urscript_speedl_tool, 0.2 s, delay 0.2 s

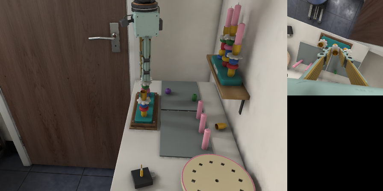R 3 412 806, 0 100 0, -13 0 99, 36. Base. Camera 599, 0 54 84, 100 1 0

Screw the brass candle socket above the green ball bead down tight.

speedl(in_tool([0.000, 0.000, 0.000, -0.01, 0.00, -1.57]), a=5)
rq_move(203)
set_base([0.000, 0.000, 0.00])
